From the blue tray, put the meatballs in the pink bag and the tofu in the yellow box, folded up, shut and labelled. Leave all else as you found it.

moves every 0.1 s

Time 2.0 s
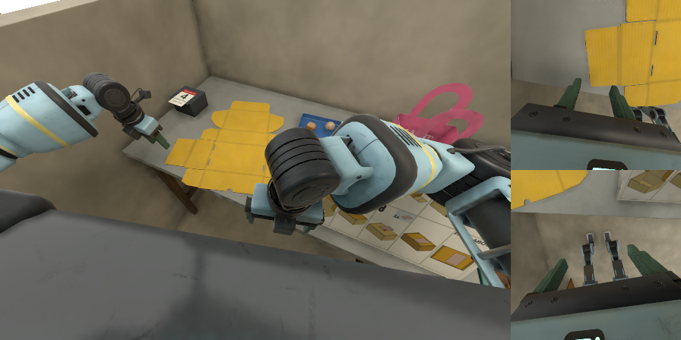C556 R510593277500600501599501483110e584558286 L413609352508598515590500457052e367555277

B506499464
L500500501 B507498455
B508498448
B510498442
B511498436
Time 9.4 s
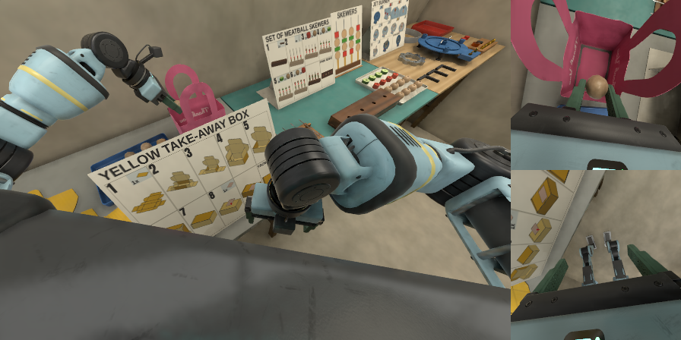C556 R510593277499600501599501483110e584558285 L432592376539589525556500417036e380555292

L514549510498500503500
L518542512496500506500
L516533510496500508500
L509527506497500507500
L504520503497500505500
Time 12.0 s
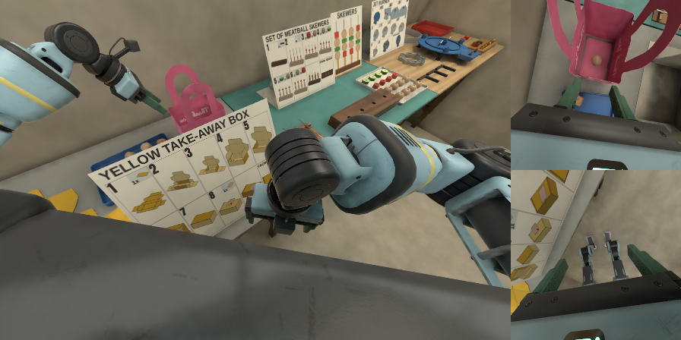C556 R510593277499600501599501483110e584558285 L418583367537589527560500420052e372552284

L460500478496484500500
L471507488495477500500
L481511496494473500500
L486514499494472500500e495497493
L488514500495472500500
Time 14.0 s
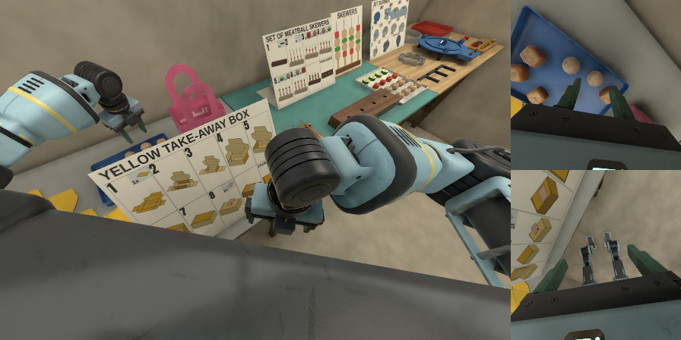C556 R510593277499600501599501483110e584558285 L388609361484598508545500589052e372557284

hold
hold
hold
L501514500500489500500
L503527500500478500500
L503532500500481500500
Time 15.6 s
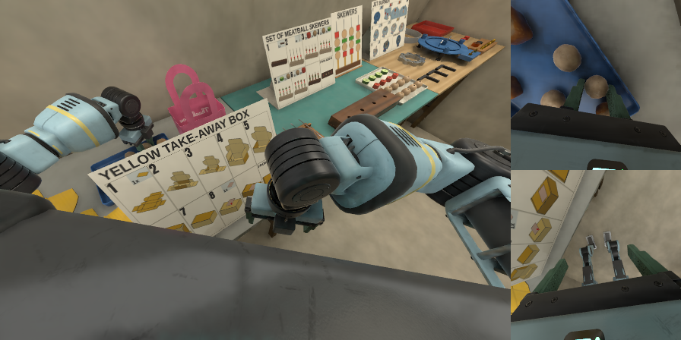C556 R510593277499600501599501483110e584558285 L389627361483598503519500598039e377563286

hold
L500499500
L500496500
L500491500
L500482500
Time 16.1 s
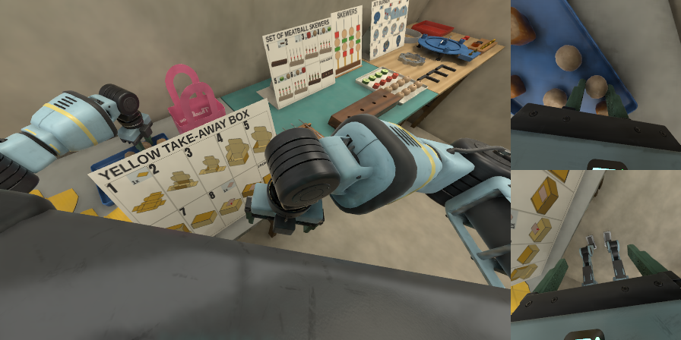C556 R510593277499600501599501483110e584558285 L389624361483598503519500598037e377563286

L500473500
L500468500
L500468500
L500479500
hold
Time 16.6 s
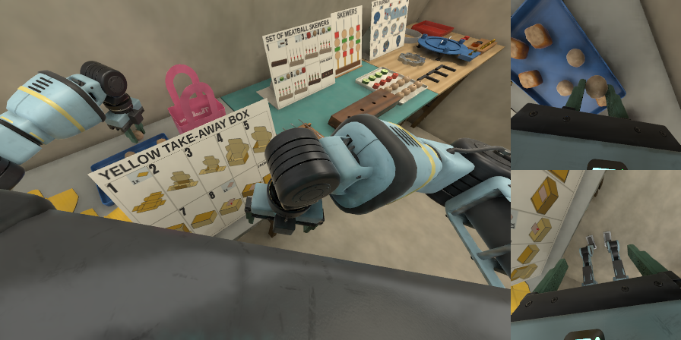C556 R510593277499600501599501483110e584558285 L389610361483599503519500598037e375558286

hold
hold
L503495501502512500500
L506490502504524501500
L507487501505527501500
L508488501504527500500
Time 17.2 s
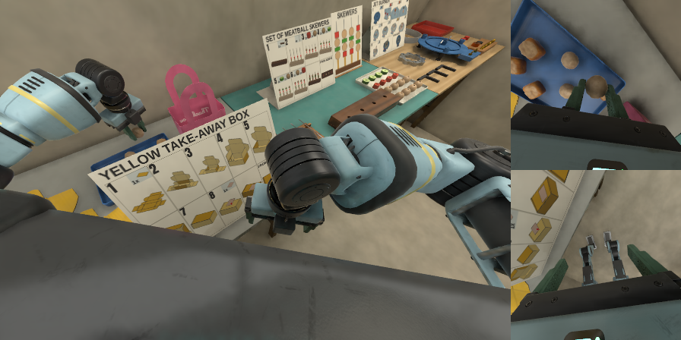C556 R510593277499600501599501483110e584558285 L391606362484598512546496589037e372556283

L508488501504528500500
L508488502505528501500e490491491
L508487501505527501500
L509487501504527500500
L509488501504527500500
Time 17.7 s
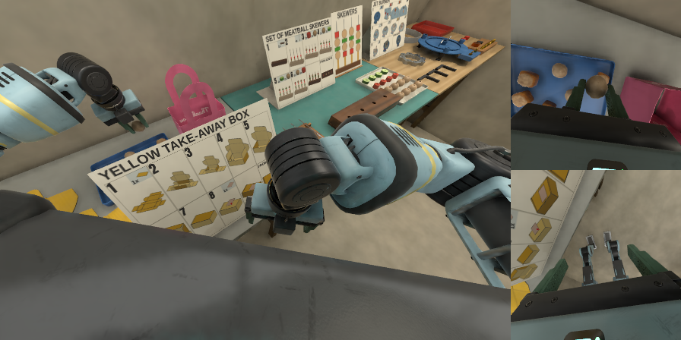C556 R510593277499600501599501483110e584558285 L396599362493596527584491553037e367553278

L508488501504527501500
L508487501505527501500
L509487500505528500500
L510488499504528500500
L509488500504527501500
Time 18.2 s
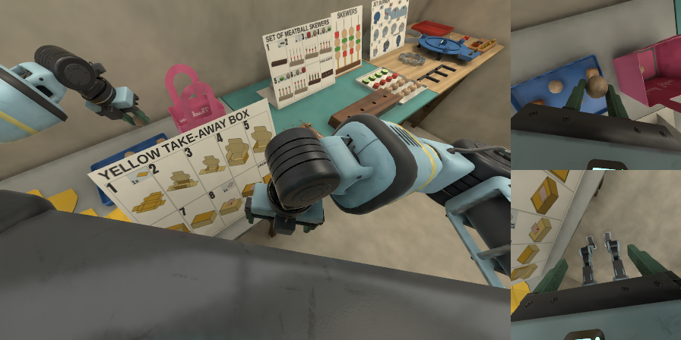C556 R510593276499600501599501483110e584558285 L401593362509593535599490502037e364551274

L509488500504527501500
L509488499504528501500
L509487499505528501500
L509487499505527501500e500496501
L509488499504527500500e501495502
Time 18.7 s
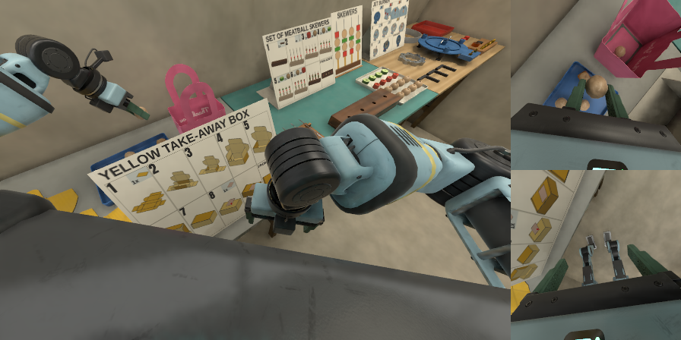C556 R510593277499600501599501483110e584558285 L406586362525591534587494451037e363549274

L509488499504528500500
L509488498505528501500
L508489498504525501500
L505492499503515501500
L502497500501506500500
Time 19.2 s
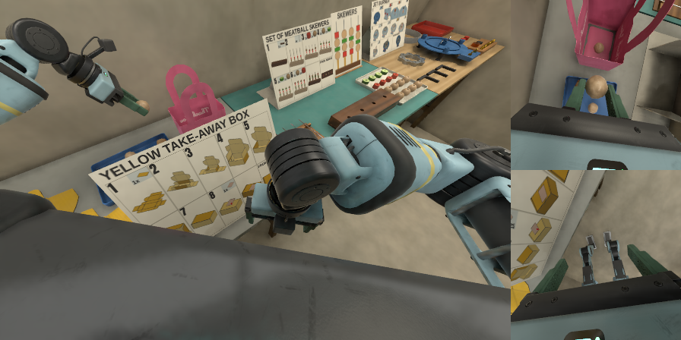C556 R510594277499600501599501483110e584558285 L410580361537589526557500418037e365549276

L500500499500501500500
hold
hold
L521505514
L541510528
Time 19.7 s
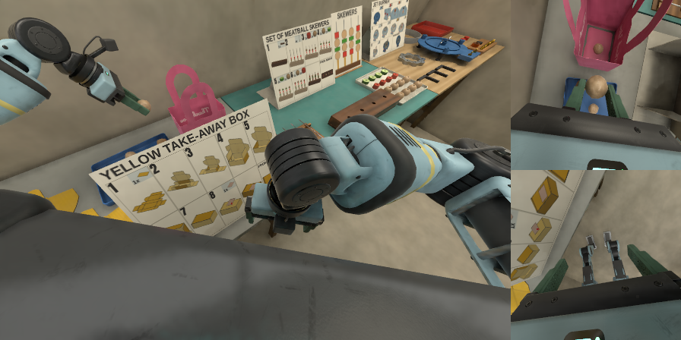C556 R510593277500600501599501483110e585558286 L414581364538589526556500417037e367550280

L550515532501500499500
L546518530
L532533520e523512519
L519547513500499501500
L516550511498499503500
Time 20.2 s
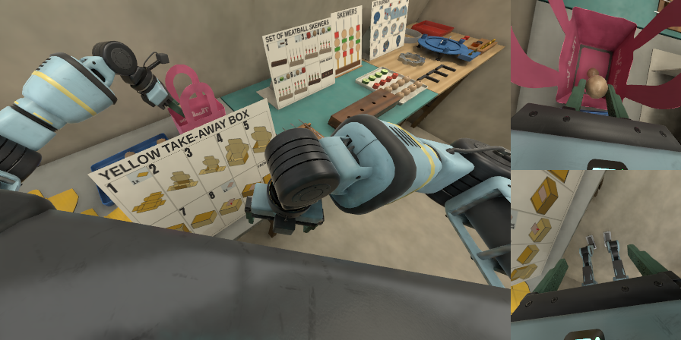C556 R510593277499600501599501483110e584558285 L433596377538589526556500417037e382557293

L519545512496500506500
L516536511496500507500
L510527507497500506500
L505520504498500505500
L502516502498500504500
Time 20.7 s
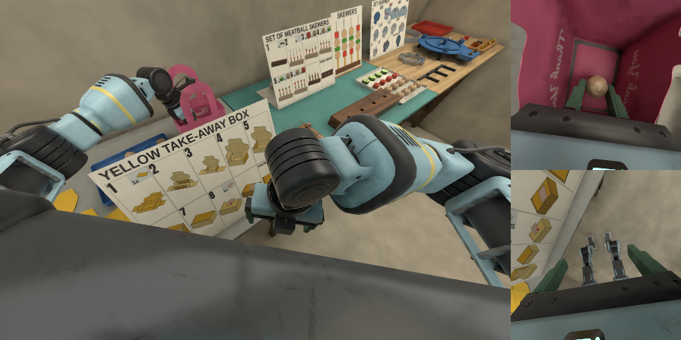C556 R510593277499600501599501483110e584558285 L441615381529594519556500417037e395563300

L501509501
hold
hold
hold
L500500500500500500515
hold
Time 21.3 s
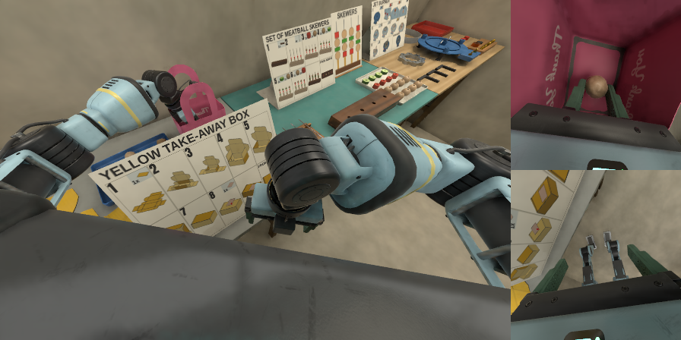C556 R510593277499600501599501483110e584558285 L441617382527594519556500417041e397563300

hold
hold
L499494499500500499500
L498485498502500497500
L493475495504499494500
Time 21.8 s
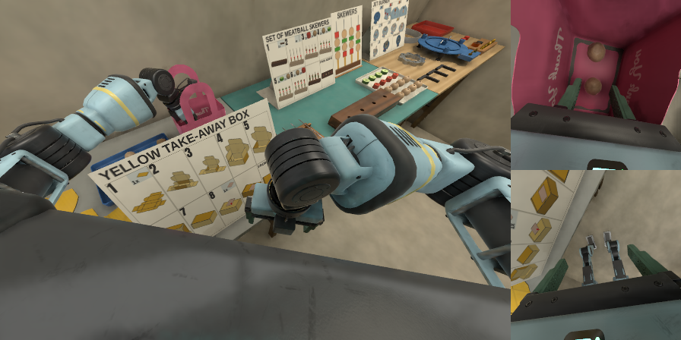C556 R510593277499600501599501483110e584558285 L441614381529594520556500417052e395563299

L486468490505500492500e468490484
L482458488505500493500
L484448490503500495500
L481448487501500497500
L471458480
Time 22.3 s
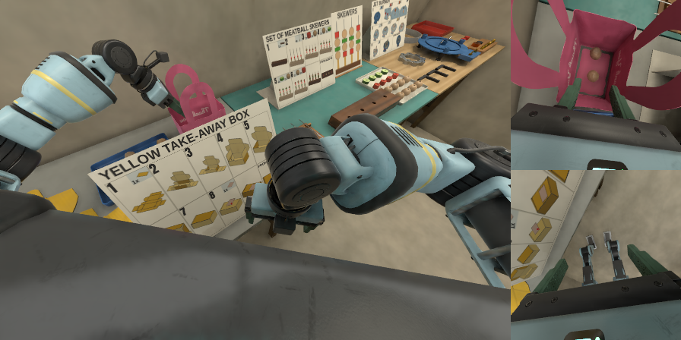C556 R510593276499600501599501483110e584558285 L432590375538589527557500418052e379555291

L460471473499499500500
L453484467498497501500
L456500467496490502500
L467514473494481503500
L476523478493476504500
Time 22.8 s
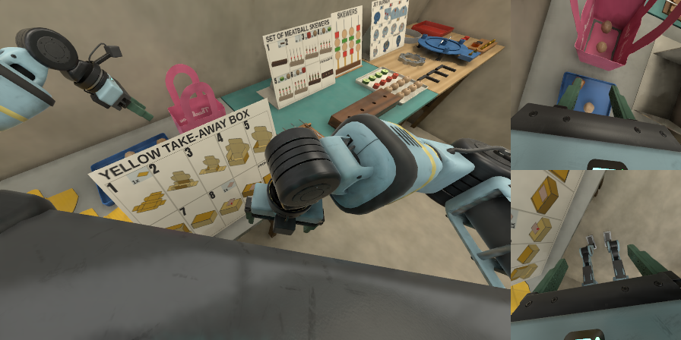C556 R510593277499600501599501483110e584558285 L411583360533590527566499425052e364550275

L482527481492474504500
L485527483492473503500
L486526483492473503500e494497490
L486526482492474504500
L486526482493474504500
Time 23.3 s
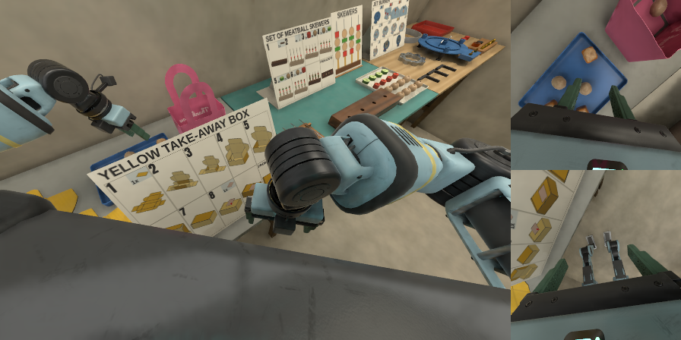C556 R510593276499600501599501483110e584558285 L402597350513596526594496467052e359548267

L487525483493474503500
L487523484493476503500
L491517488495483502500
L496507494498492501500
L499501499
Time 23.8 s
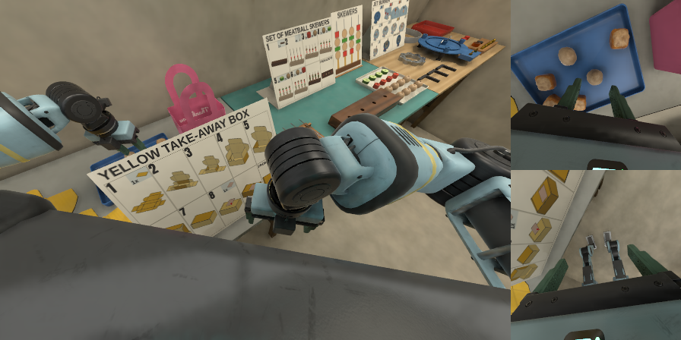C556 R510593276499600501599501483110e584557285 L396609342499598518600500507052e359550266

hold
hold
L500518498
L500535497
L500535498
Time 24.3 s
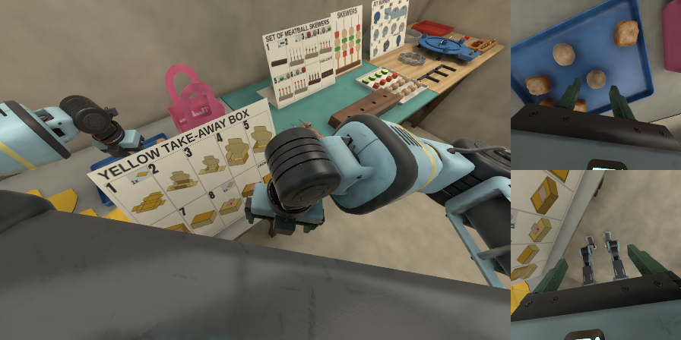C556 R510593276499600501599501483110e584558285 L395618341499599517600500507052e359552266

L500526499
L500519500
L500514500
L500507500
hold
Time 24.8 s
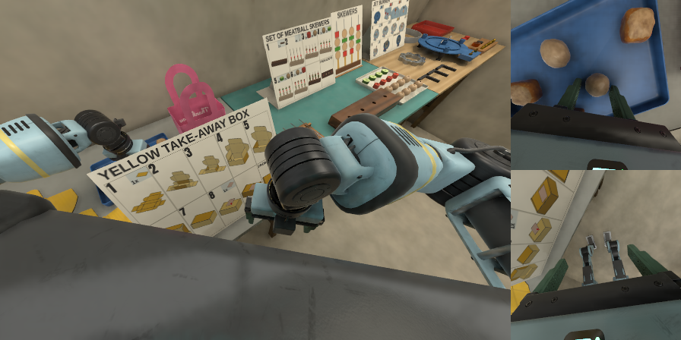C556 R510593276499600501599501483110e584558285 L395626341499598517600500507052e360555266

hold
L500500500500500500481
hold
hold
hold
hold
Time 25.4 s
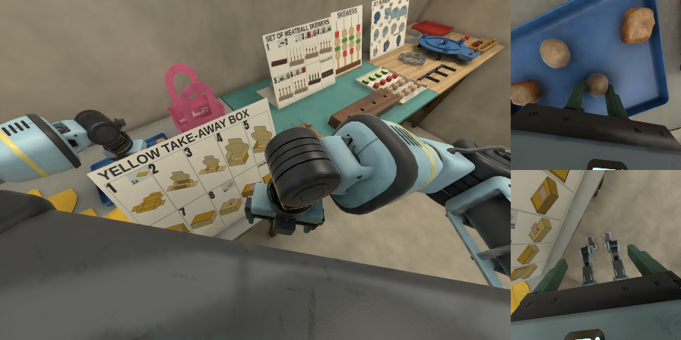C556 R510593276499600501599501483110e584557285 L395626341499598517600500507036e360555266

L500496500
L500491500
L500482500
L500474500
L500467500
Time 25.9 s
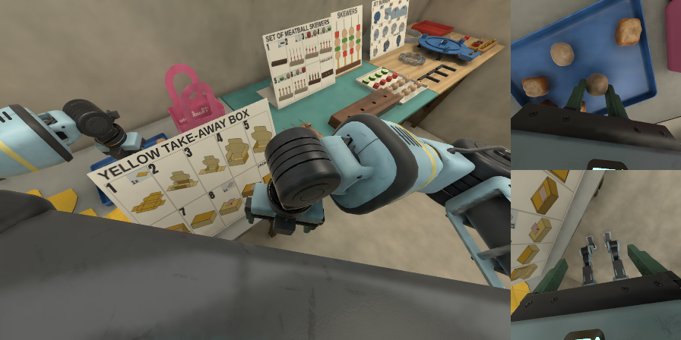C556 R510593276499600501599501483110e584557285 L395617341499598517600500507036e359552265

L500467500
L500479500
hold
hold
hold
L506488509503512499500
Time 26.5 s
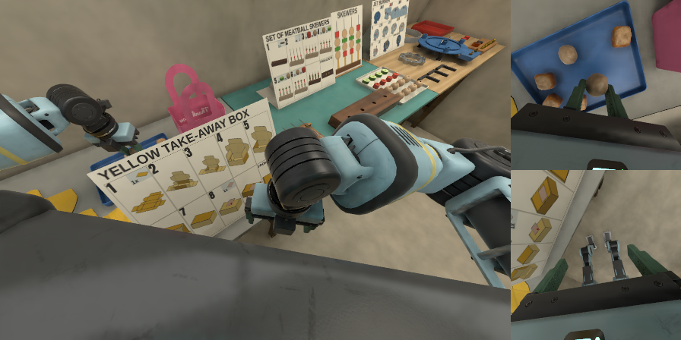C556 R510593276499600501599501483110e584558285 L395610341499598517600500507036e358550265

L512477517506523497500e501495503
L515472519507527496500e502492506
L515472519508527496500e502496505
L515473519508527496500e504500508
L514473519508527496500e505501509
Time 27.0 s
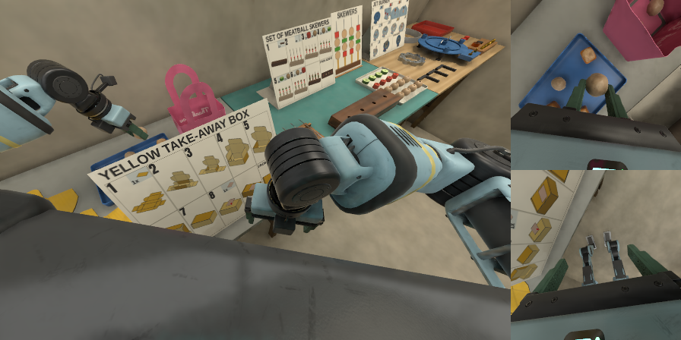C556 R510593276499600501599501483110e584558285 L403596351516595526591496459036e360548268

L515473518508527497500e506500511
L515472517508527497500e508499514
L515473517507527496500
L513475516507524497500
L508486509504514498500
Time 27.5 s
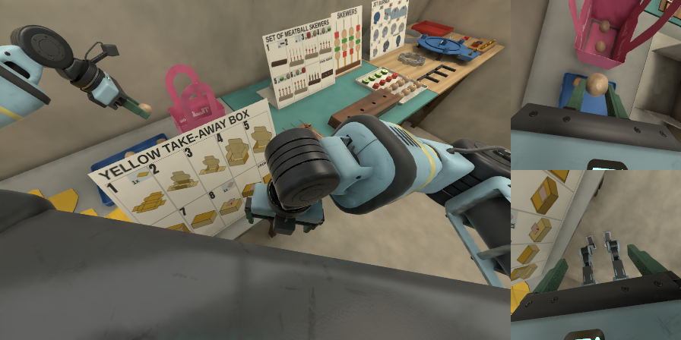C556 R510593277499600501599501483110e584558285 L411581361536590526560499420036e365549276

L502495503
L500500500501501500500
hold
hold
L519505514
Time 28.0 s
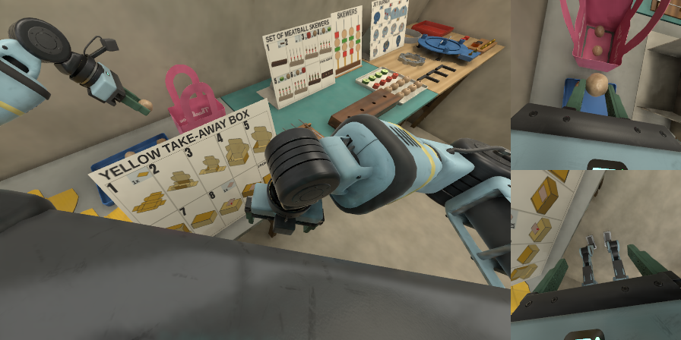C556 R510593277499600501599501483110e584558285 L412580361538589526556500417036e365549277

L538510527
L546517532500500499500
L541522529
L528536520e522513517
L517548511500500501500e515515509
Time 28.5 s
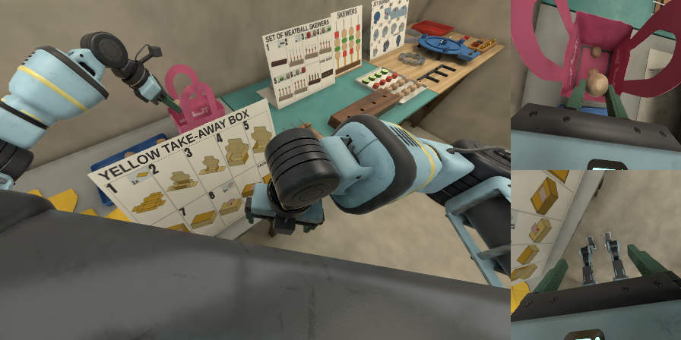C556 R510593277499600501599501483110e584558285 L431591376539589526556499417036e380555292

L515549510498499504500
L518542512497499506500
L516534510496500506500
L510527506496500506500
L504520504497500505500
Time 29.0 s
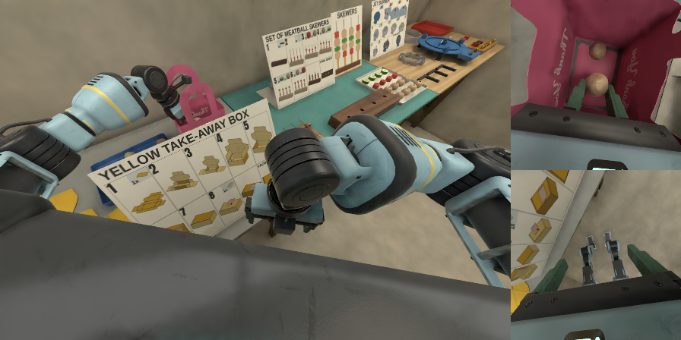C556 R510593277499600501599501483110e584558285 L439613381530593520557499418036e393562299

L502515502498500504500
L501508501
L500502500
hold
hold
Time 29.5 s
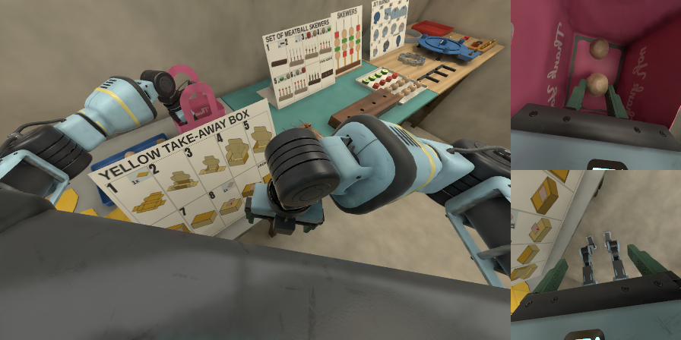C556 R510593277499600501599501483110e584558285 L440617381527595518557500418036e396563300

L500500500500500500516
hold
hold
hold
L500498500
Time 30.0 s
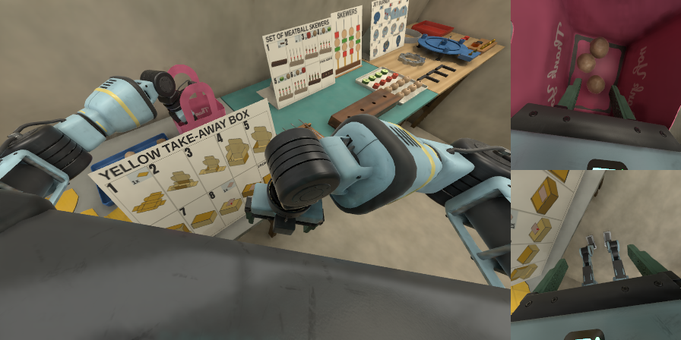C556 R510593277499600501599501483110e584558285 L440617381527595518557500418052e396563300

L499490499501500498500
L496479497503500495500
L488470492505500493500
L482463488506500492500
L483452488504500493500e471483484
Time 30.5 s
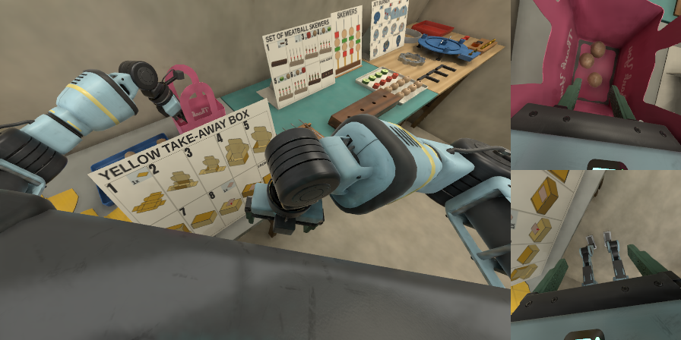C556 R510593277499600501599501483110e584558285 L436607379534591524557500418052e385561294

L484446489502500496500e478478489
L476452483
L464465475499500500500
L453480470498498501500
L449494469497494502500
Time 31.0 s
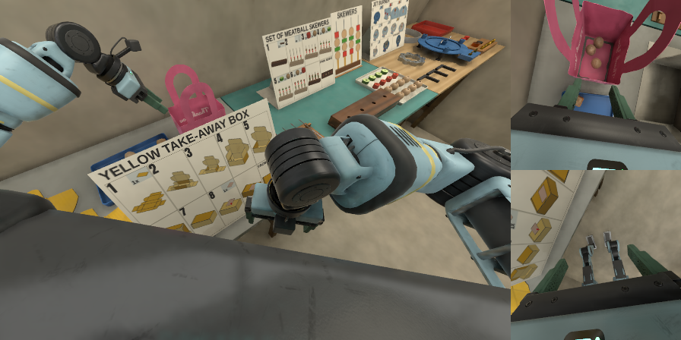C556 R510593277499600501599501483110e584558285 L418583367537589527558500419052e370551283

L453508474495485502500
L459519482493477503500
L465526487492474504500
L468527489492473504500
L470527490492473504500
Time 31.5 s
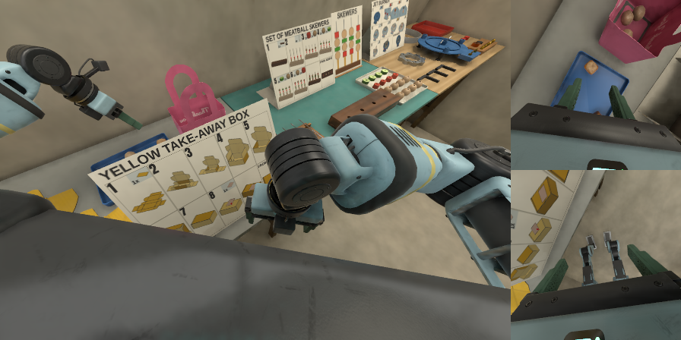C556 R510593277499600501599501483110e584558285 L396592357521594527586496449052e360549269

L470527490493473504500
L470526489493473504500
L470526489493473503500
L474523490493476503500
L479519491494481503500
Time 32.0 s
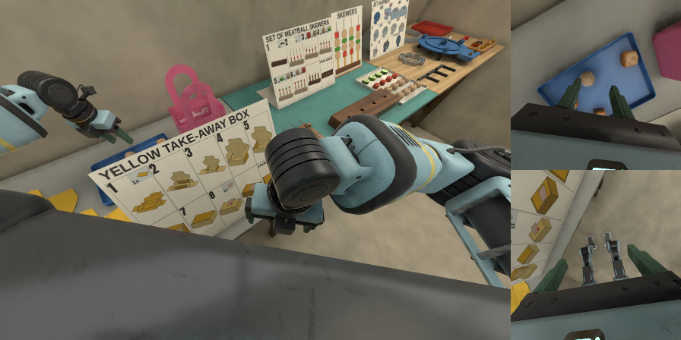C556 R510593277499600501599501483110e584558285 L380606351502598520600498497052e359550266

L488511495497489502500e500498501
hold
hold
hold
L500518500
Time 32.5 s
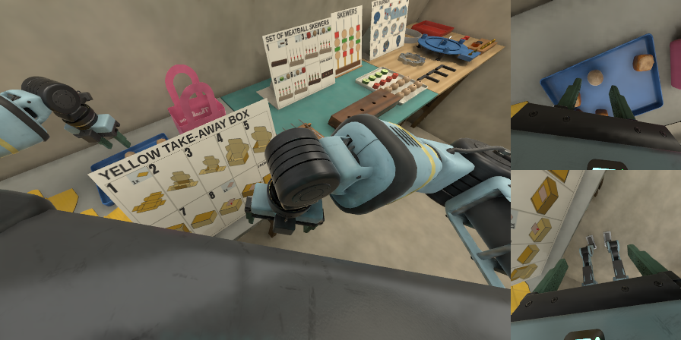C556 R510593277499600501599501483110e584558285 L377609350499598517600500507052e359549266

L500535500
L500535499
L500526500
L500519500
L500514500
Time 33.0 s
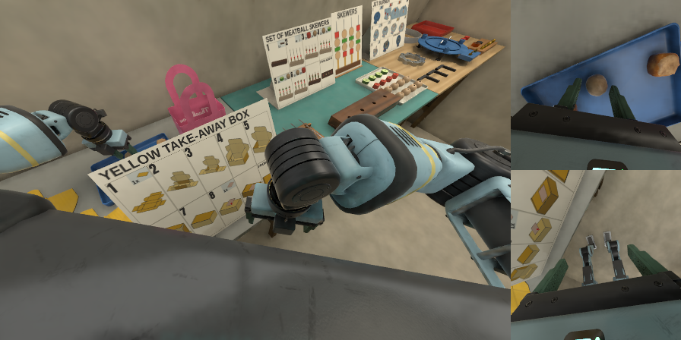C556 R510593277499600501599501483110e584558285 L377625350499598517600500507052e360554267

L500508500
hold
hold
hold
L500499500500500500482
hold
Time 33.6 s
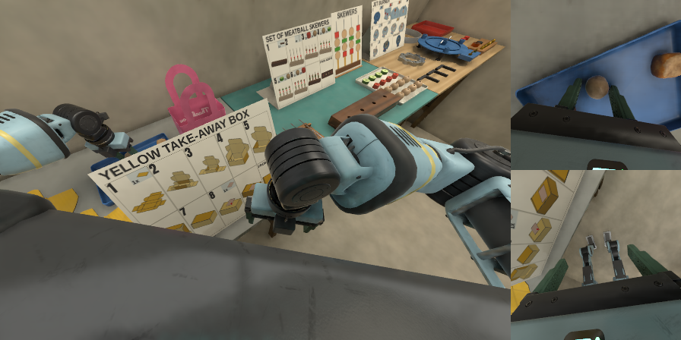C556 R510593277499600501599501483110e584558285 L377627350499598517600500507051e360555267

hold
hold
hold
hold
L500498500
L500494500
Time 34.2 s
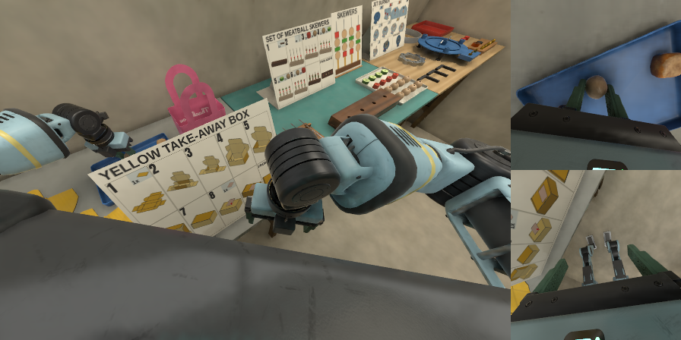C556 R510593277499600501599501483110e584558285 L377626350499598517600500507036e360555267

L500487500
L500478500
L500470500
L500466500
L500473500
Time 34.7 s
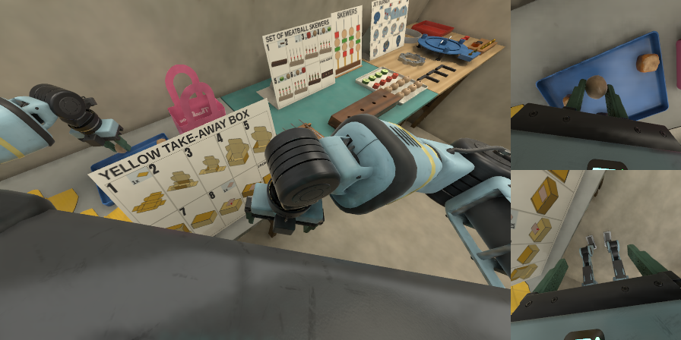C556 R510593277499600501599501483110e584558285 L377612350499598518600500507036e359551266

L500487500
hold
hold
hold
hold
L513488505503511498500
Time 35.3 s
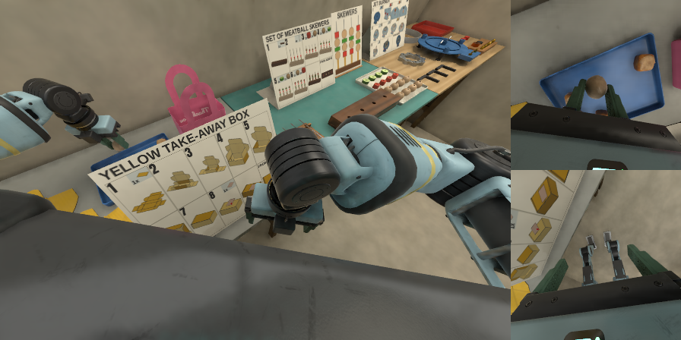C556 R510593277499600501599501483110e584558285 L378610350499598518600500505036e359550266

L526476510506523497500
L531471511508527497500
L532472511508527496500
L531473511507527496500
L531472511507527496500e504496509
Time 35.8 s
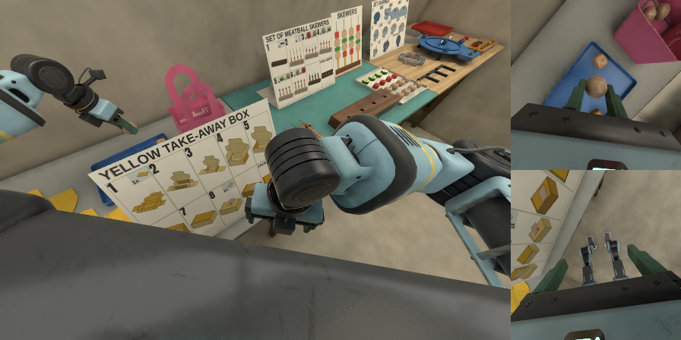C556 R510593277499600501599501483110e584558285 L395594356518595527589496455036e360549268

L531472510508527496500
L531472509508527496500
L530473509507525496500
L526477508506522497500
L515486505504513498500
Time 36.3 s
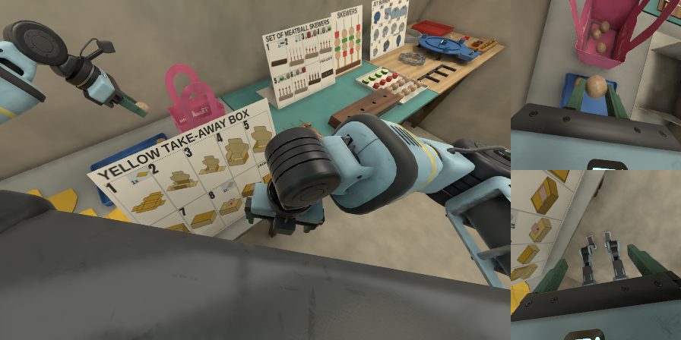C556 R510593276499600501599501483110e584558285 L410580360536589526560500420036e364548275

hold
L500499500500501500500
L500500500500500500500
L503501503
L520505514
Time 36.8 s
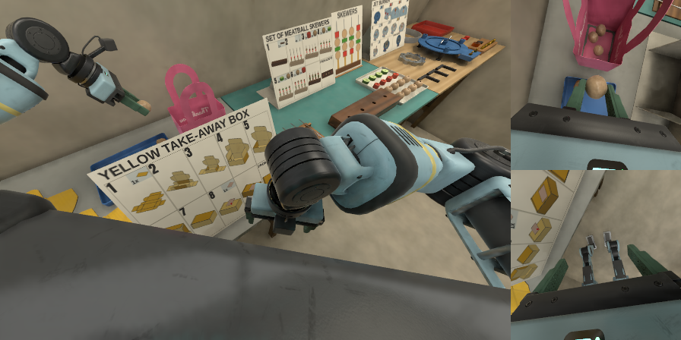C556 R510593276499600501599501483110e584558285 L412580362537589527559500419036e365548276

L540509527501500499500
L549512533
L547517531
L534532522
L521546514e518516511
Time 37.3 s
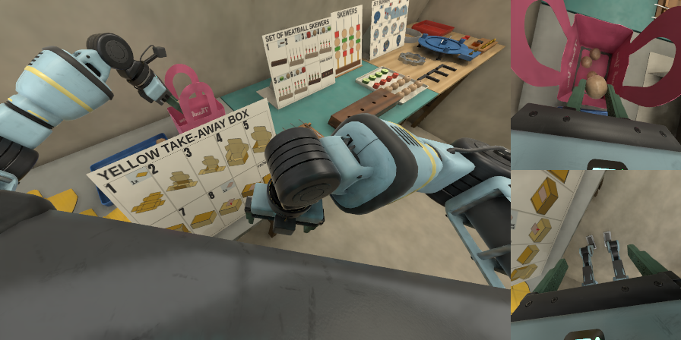C556 R510593276499600501599501483110e584558285 L434592376538589527558499419036e380555292

L517551512498500503500e520515510
L518546513497500506500e528513516
L516539511496500507500e529510516
L511530507496500506500
L505522503497500505500
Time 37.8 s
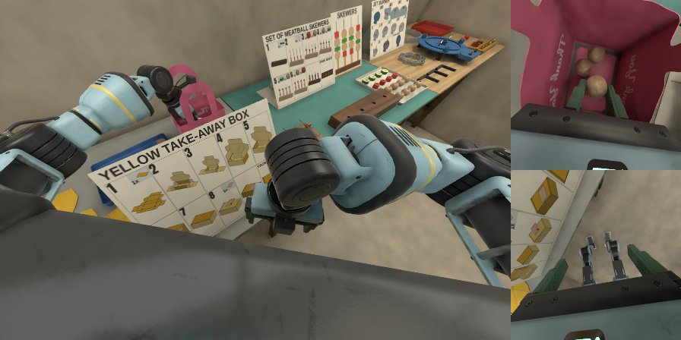C556 R510593277499600501599501483110e584558285 L442614382529593520558500418036e394562300

L502516502498500504500
L500509501
hold
hold
L500500500
R500500500500500500460 L500499500500500500516
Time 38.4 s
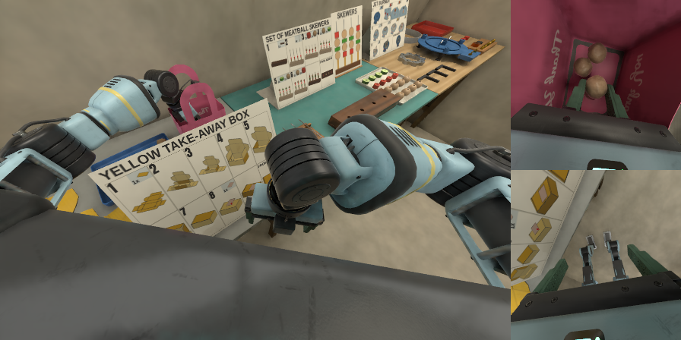C556 R510593277499600501599501483110e584558285 L442617382527594519558500418036e397563301

R502499501500500500460e503495500 L499494499501500499500
R504497503500500500460e506490500 L498486498502500497500
R506496504500500500460e508488500 L495480496503500496500
R507496504500501500460e509487499 L492475494503500495500
R507495504500501500460e509487499 L487466491504500493500
